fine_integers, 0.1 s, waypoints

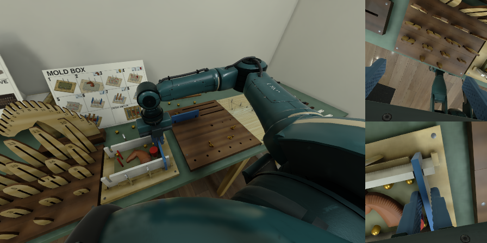R 403 -117 52, -1 0 -100, -17 -98 0, 15. L 438 325 298, 0 0 -100, 0 -100 0, 110. Base. Head -31 43. Camera 100 -43 439, 62 -38 -68, -52 -85 0
40327,-11737,5188,-31296,2736,124,1493,43794,32471,29776,-31414,-14,-7,11000,0,0,0,-5495,7502

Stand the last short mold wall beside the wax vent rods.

40726,-12411,9032,-31222,2633,65,1493,43797,32473,29773,-31414,-16,-11,11000,81,24,-2,-5477,7499
